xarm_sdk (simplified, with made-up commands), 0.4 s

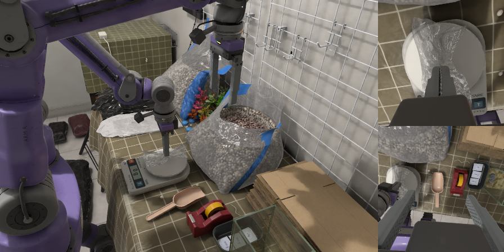R 436 -157 374, 0 0 -100, 0 -100 0, 80. L 343 24 78, 0 1 -100, -16 -99 -1, 2. Camera 73 -692 704, 37 74 -56, 89 -45 0
right.set_servo_cartesian([436.1, -156.9, 373.8, 180.0, 0.0, 0.0])
right.set_gripper_position(850)
left.set_servo_cartesian([342.6, 23.7, 78.2, -179.6, 0.3, -9.5])
left.set_gripper_position(19)

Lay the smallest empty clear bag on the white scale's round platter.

right.set_servo_cartesian([436.3, -156.8, 373.8, 180.0, 0.0, 0.0])
left.set_servo_cartesian([342.0, 18.1, 53.9, -179.7, 0.3, -9.4])
left.set_gripper_position(369)
